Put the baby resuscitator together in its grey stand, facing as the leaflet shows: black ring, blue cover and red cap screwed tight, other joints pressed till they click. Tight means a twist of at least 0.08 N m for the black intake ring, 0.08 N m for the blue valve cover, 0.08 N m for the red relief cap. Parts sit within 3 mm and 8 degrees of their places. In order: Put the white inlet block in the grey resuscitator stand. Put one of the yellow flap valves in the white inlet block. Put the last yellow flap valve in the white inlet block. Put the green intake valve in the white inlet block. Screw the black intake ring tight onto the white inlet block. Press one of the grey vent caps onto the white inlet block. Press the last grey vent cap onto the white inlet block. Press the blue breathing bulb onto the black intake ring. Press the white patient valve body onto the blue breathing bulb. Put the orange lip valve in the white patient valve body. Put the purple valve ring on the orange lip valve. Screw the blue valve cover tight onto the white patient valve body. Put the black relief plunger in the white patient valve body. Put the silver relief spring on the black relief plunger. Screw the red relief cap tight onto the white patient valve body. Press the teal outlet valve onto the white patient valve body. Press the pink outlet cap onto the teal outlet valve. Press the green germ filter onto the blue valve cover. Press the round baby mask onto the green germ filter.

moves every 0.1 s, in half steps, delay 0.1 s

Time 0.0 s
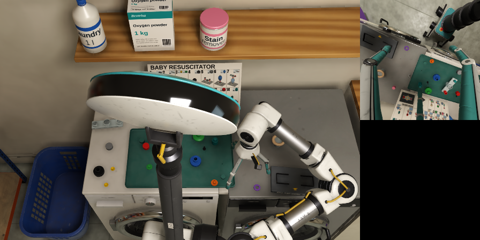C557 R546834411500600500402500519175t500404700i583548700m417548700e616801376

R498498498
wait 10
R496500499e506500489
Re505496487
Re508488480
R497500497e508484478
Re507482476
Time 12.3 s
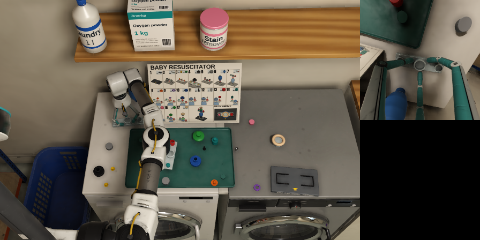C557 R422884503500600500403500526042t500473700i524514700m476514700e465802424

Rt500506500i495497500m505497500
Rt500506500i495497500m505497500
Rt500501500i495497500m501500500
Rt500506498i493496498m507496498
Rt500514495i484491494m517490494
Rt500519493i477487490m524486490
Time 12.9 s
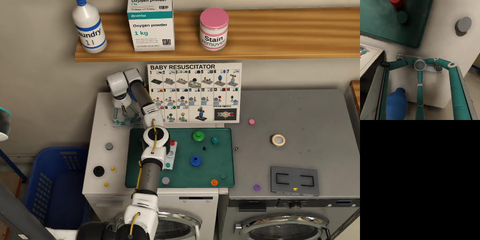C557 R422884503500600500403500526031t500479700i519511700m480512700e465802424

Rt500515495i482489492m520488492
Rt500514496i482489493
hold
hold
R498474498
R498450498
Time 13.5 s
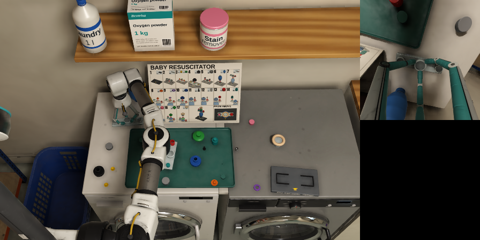C557 R422884503500600500403500526029t500480699i518511699m481511699e465802424

R498426498
R498418496
R500426496t500516495i479487492m522487492
R500444496t500518494i477486490m524485490
R500470496t500520493i474484489m527484489
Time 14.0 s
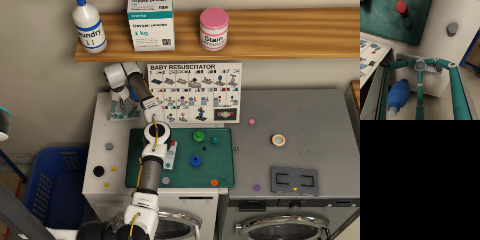C557 R422869503500600500403500526029t500480699i518511699m481511699e466795424

R498484498
R498494498
hold
hold
hold
B496492500
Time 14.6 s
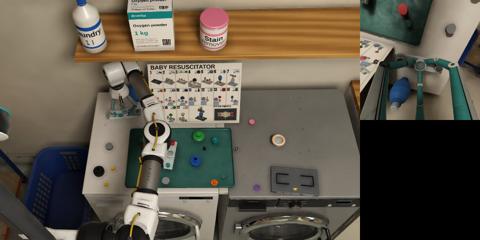C557 R422866503500600500403500526029t500481699i518511699m481511699e466793424

B489479501
B481466501
R514494493500502502500 B477456501
B475453501
B477456502
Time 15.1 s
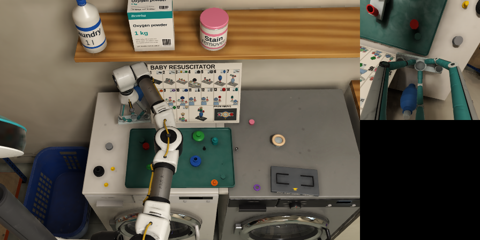C557 R436866494500600500404500526029t500481699i518511699m481511699e480793417

B481466501
B488479501
hold
hold
hold
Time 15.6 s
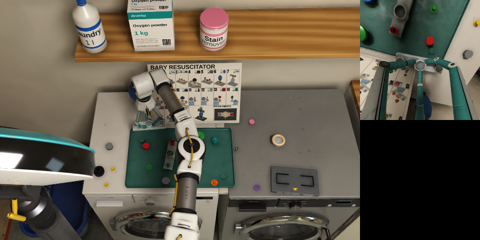C557 R450866486499600500404499526029t500481699i518511699m481511699e492793408

hold
hold
hold
hold
hold
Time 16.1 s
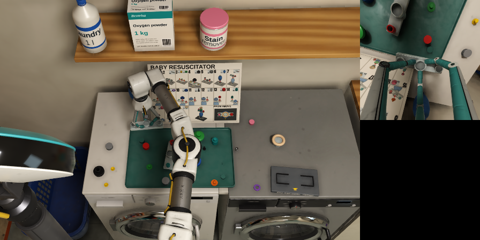C557 R448866486500600500404500526029t500481699i518511699m481511699e492793408

hold
hold
R517494489
R545492477500502500500t500519494i474485489m527484488
R584488463500504500500
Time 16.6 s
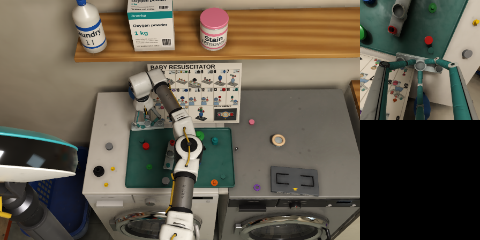C557 R450866486500600500404500526029t500481699i518511699m481511699e494793408

R613486451500504500500
R633484441500504500500
R640484437500506500500
R642482435498506500500
R642482437498506500500
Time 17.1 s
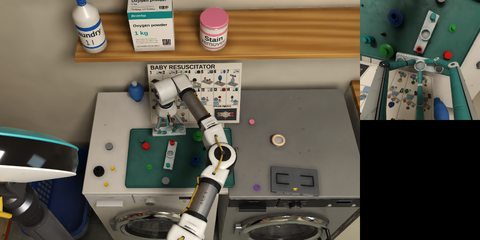C557 R477864475500600501405500530028t500481699i518511699m481511699e521793399

R642482437498504500500
R642484437498504500500
R642484437498506500500
R642484437
R642482437500506498500
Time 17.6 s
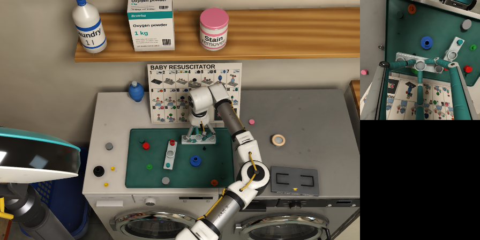C557 R509861461499600500406499534028t500481699i518511699m481511699e545792381

R642482437500506498500
R642482439
R642482439498504500500
R642482439498506500500
R642482437
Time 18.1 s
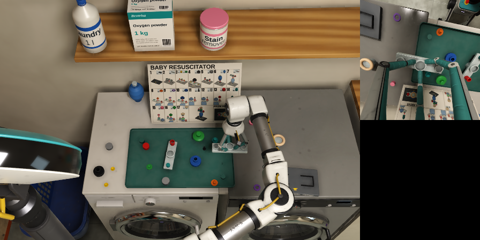C557 R542857447500600500407500537028t500481699i518511699m481511699e561791362

R642482437500506498500e533490428
R642482437500506498500
R642482437500506498500
R642482437500506498500
R642484439
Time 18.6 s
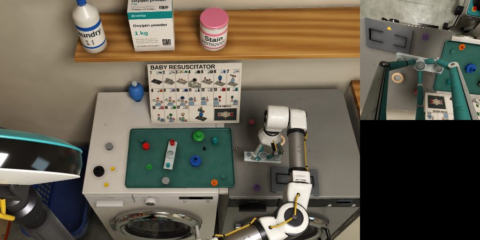C557 R575854433500600500409500541028t500481699i518511699m481511699e568790345

R638490439500504498500
R627516442500504498500
R611546449500506498500
R576572463
R543580479
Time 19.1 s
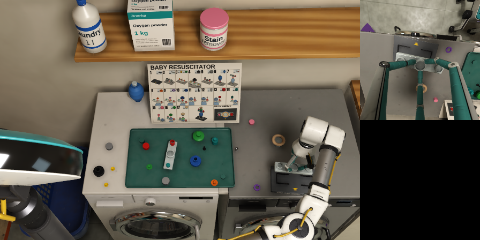C557 R604858421500600500411500545028t500481699i518511699m481511699e571790337

R513568491
R502548496
R496524498
hold
Rt500518495
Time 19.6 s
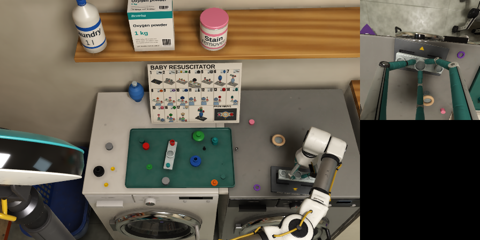C557 R608871419500600500411501545028t500481699i518511699m481511699e571793337

hold
hold
hold
hold
R498496498
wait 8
R498502496506498500500
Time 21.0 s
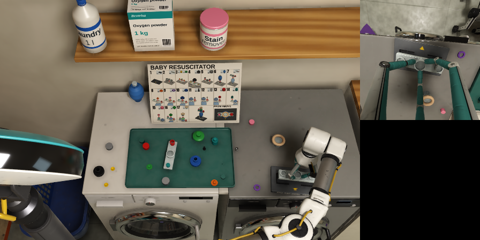C557 R608871419501600500411501545029t500480699i518510699m481511699e571793337

R498510494512498497500m526483488
R497520492518498495500
R496522492518498495500
R496520494514498495500
R498516496
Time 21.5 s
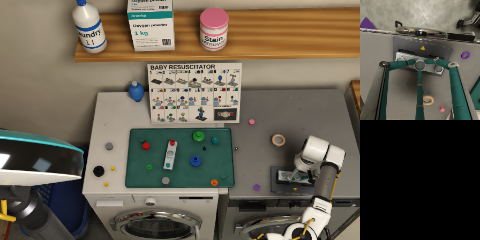C557 R608875419503600509410499544029t500480699i518510699m481510699e572794330

R496510498504498502500
R496506496502500504500
R496500492
R497498488500500502500
R498498494494500502500
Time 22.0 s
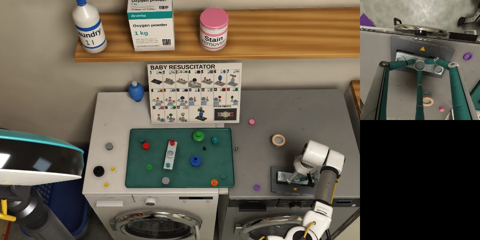C557 R608878419502599512410497543029t500479699i518510699m481510699e573794327

R498498500486500503500
R498500506480500501500
R499498508480500501500
R498498504
R498496502
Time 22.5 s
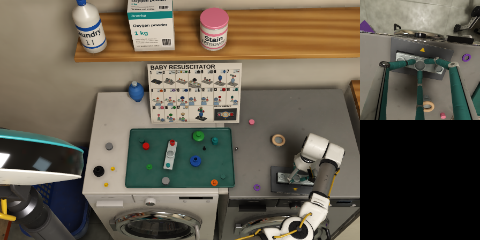C557 R608878419500600501410500543029t500479699i518510699m481510699e571795335

Rt499520494
hold
hold
R496504498
R496510498
R498514498
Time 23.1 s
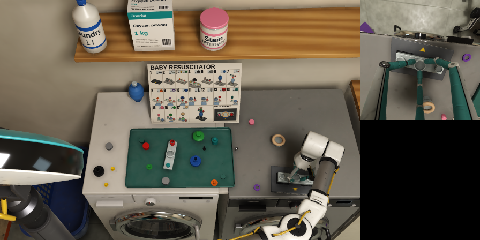C557 R608878419500600500410500543029t500480699i518510699m481510699e571795337

R498514498
hold
hold
hold
R498504498
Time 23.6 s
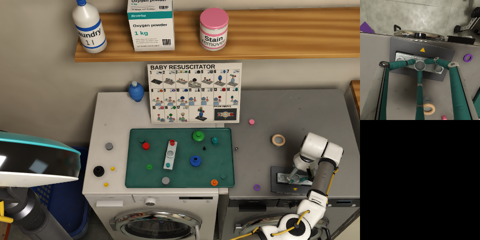C557 R608880419501600500410501543028t500480699i518510699m481510699e570796338

R498500498
R498494498
R498490498
R498490498500500500500
hold
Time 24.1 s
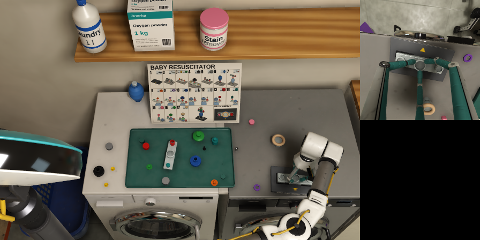C557 R608880419501600500410501543028t500480699i518510699m481511699e570796338

hold
R498494498
R498498498t500515495i480489492m520487492
Rt500505499i493496498m507496498
Rt500499500i501500500m499500500
Rt500499500i501500500m499500500
Rt500498500i501501500m499500500
Rt500498500i501501500m498501500
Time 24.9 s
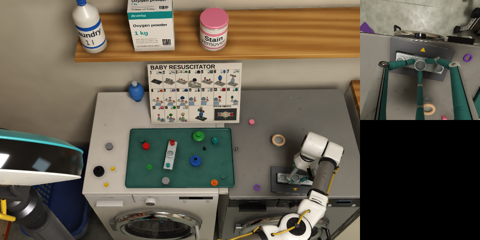C557 R608880420501600500410501543033t500478699i520512699m480512699e570796338

Rt500494500i504503500m495503500
Rt500492500i507504500m494503500
Ri508505500m496502500
R496496496i507504500
hold
Ri501501500
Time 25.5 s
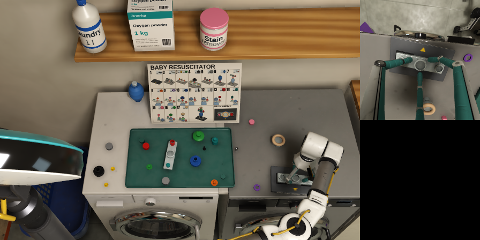C557 R608880420501600500410501543050t500469699i528517699m474515699e570796338

Ri498499500
Ri497498500
hold
hold
R498474498
R492450499t500503500i498499500m502499500
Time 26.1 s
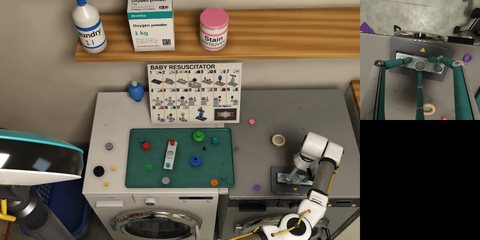C557 R608880419501600500410501543049t500469699i527516699m474515699e571796338

R470426498500496500500t500505500i494496500m504498500
R442422498500490500500t500505500i492495500
R408444498500482500500t500505500i496498500m504498500
R378470500500478500500t500505500i497498500m504498500
R356492499498474500500t500501500i499500500m501500500e505496482
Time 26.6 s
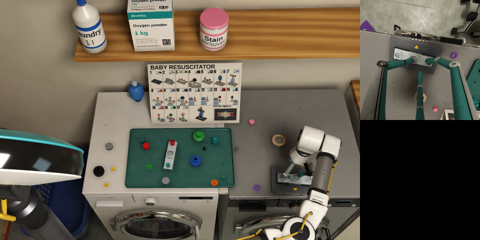C557 R600867420501600500408501539036t500475699i520511699m478513699e572793334

R346500500498472502500t500506498i492495498m507496498e502498494
R342502500498470502500t500501500i499500500m501499500e500498502
R340504500498470502500t500504499i496498499m505497499e499498510
R340502500500470502500t500498501i503502501m498501501e495502520
R338502500500472502500
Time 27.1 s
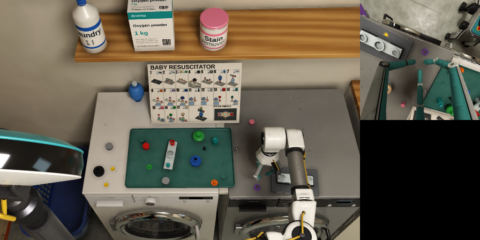C557 R567867420502600500402502518026t500480699i516509698m483510699e572792331

R340502500500472502500
R340502500498470502500
R340504500498470502500
R340504500498470502500e476504572
R340502500500472502500
